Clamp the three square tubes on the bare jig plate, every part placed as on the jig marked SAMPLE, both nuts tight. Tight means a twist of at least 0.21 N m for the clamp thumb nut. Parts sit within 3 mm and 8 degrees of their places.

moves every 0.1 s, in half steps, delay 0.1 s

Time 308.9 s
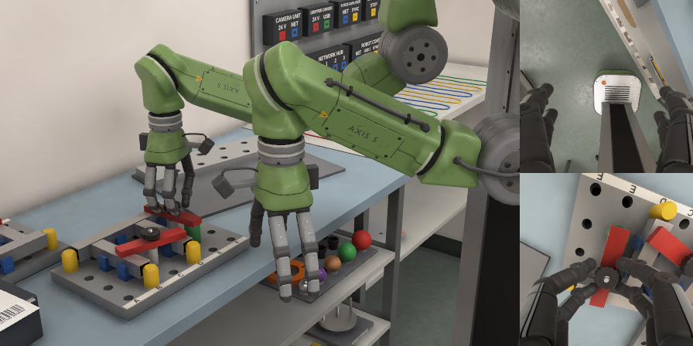C522 R455629537500600500489500401023t518481647i518520647m482519647r482480647e530585543 L505613452500600500473500596126t518574647i518426647m482426647r482574647e577576450

R502498499500390500500
R501500498500390500500
R502500499500388500500
R502498499500388500500
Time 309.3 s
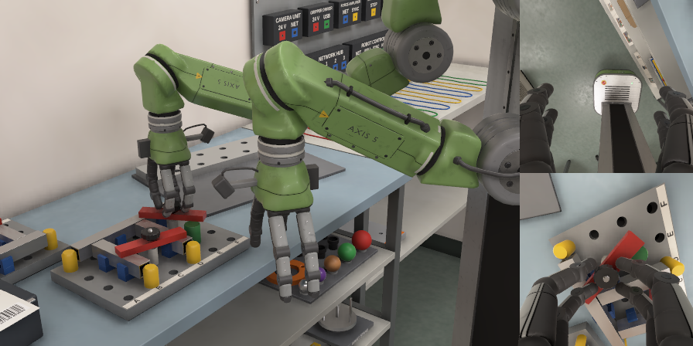C522 R455629536500600500566500425023t518481647i518520647m482519647r482481647e531582543 L505613452500600500473500596126t518574647i518426647m482426647r482574647e577576450

R502500501500388500500
R502500499500388500500
R502498499500390500500
R502498499498390501500
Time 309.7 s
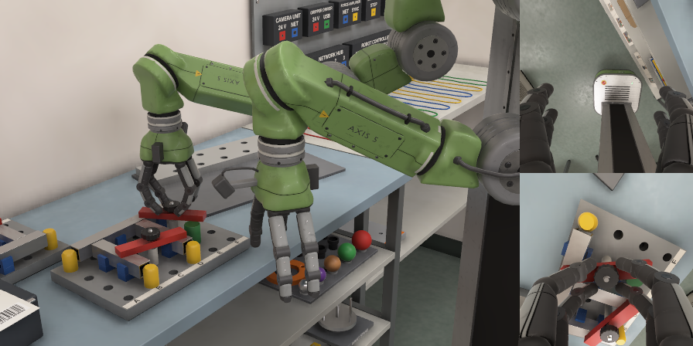C522 R455630536501600500600499498023t518481647i518520647m482519647r482481647e531578543 L505613452500600500473500596126t518574647i518426647m482426647r482574647e577576450

R502498501498388501500
R502500499501388502500
R502498499501388502500
R502498499500388500500
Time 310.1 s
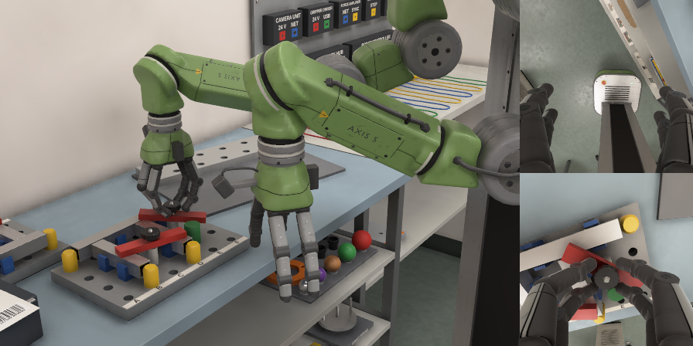C522 R455629536500600500569500572023t518481647i518520647m482519647r482481647e532575543 L505613452500600500473500596126t518574647i518426647m482426647r482574647e577576450

R502498501500388500500
R502498501498388501500e502494501
R502498499498388501500e500502500
R502500499500388500500
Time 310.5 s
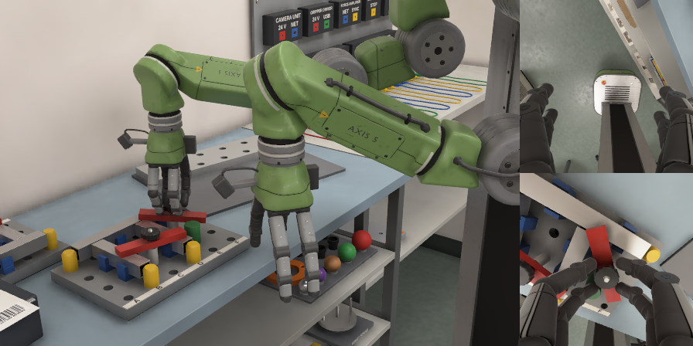C522 R455629537500600500493500600023t518481647i518520647m482519647r482481647e532573543 L505613452500600500473500596126t518574647i518426647m482426647r482574647e577576450

R502498499500418500500
R502498499500462500500
hold
hold
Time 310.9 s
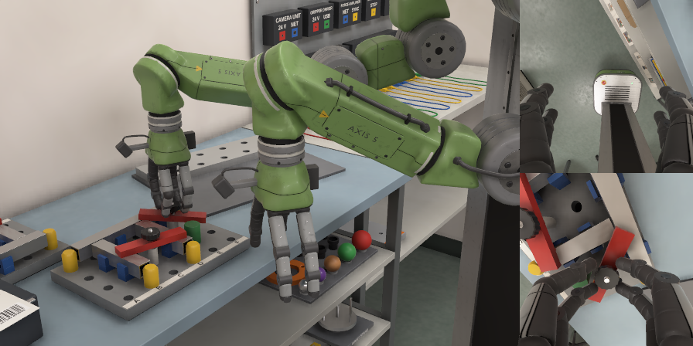C522 R455629536500600500457500590023t518481647i518520647m482519647r482481647e532572543 L505613452500600500473500596126t518574647i518426647m482426647r482574647e577576450

Rt500504500i500497500m500497500r500504500
Rt500505500i500495500m500495500r500505500
Rt500506500i500495500r500505500
Rt500505500i500495500m500495500r500506500
Rt500505500i500495500m500495500r500506500
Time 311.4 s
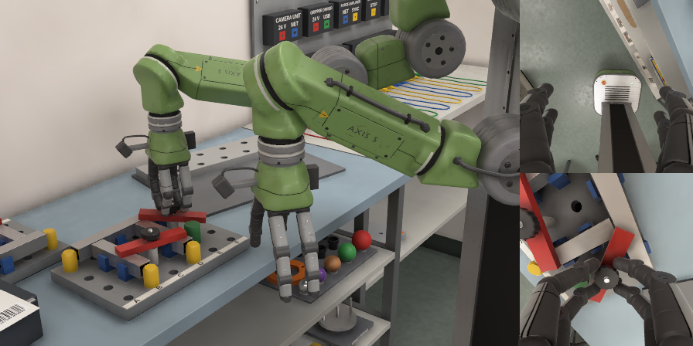C522 R455629536500600500457500590013t518486647i518515647m482516647r482485647e532572543 L505613452500600500473500596126t518574647i518426647m482426647r482574647e577576450

Rt500506500i500495500m500499500r500506500
Rt500506500i500494500r500500499
Rt500507499i500500499m500501499
R502500501t500505497i500494497m500493497r500508497
